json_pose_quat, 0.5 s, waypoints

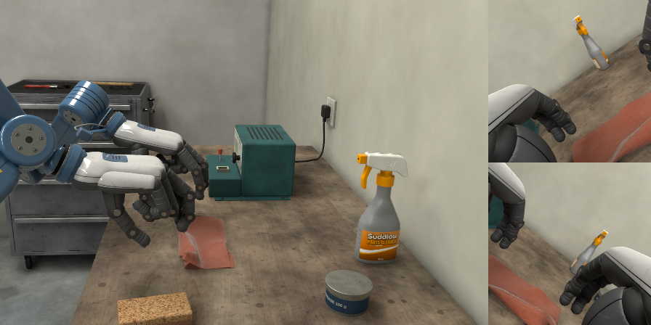R 641 -50 86, 37 13 -92, 89 25 39, 51, tips 22 30 176, 34 103 178, 9 102 178, -14 57 93, -30 55 85. L 643 147 70, 29 -1 -96, -95 -12 -29, 86, tips 21 -13 177, 34 -121 179, 9 -121 178, -14 -57 93, -30 -56 84. Camera 762 -856 469, 3 95 -30, 100 -2 4
{"right": {"position": [0.641, -0.050, 0.086], "rotation": [0.109, 0.589, 0.783, 0.168], "gripper": 0.051, "thumb": [0.022, 0.030, 0.176], "index": [0.034, 0.103, 0.178], "middle": [0.009, 0.102, 0.178], "ring": [-0.014, 0.057, 0.093], "little": [-0.030, 0.055, 0.085]}, "left": {"position": [0.643, 0.147, 0.070], "rotation": [0.094, -0.738, 0.658, -0.112], "gripper": 0.086, "thumb": [0.021, -0.013, 0.177], "index": [0.034, -0.121, 0.179], "middle": [0.009, -0.121, 0.178], "ring": [-0.014, -0.057, 0.093], "little": [-0.030, -0.056, 0.084]}}

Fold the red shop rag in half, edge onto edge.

{"right": {"index": [0.034, 0.102, 0.178]}, "left": {"position": [0.664, 0.150, 0.062], "rotation": [0.036, -0.743, 0.666, -0.056], "gripper": 0.112, "thumb": [0.021, 0.001, 0.177], "index": [0.034, -0.133, 0.179], "middle": [0.009, -0.133, 0.178], "ring": [-0.014, -0.057, 0.094]}}
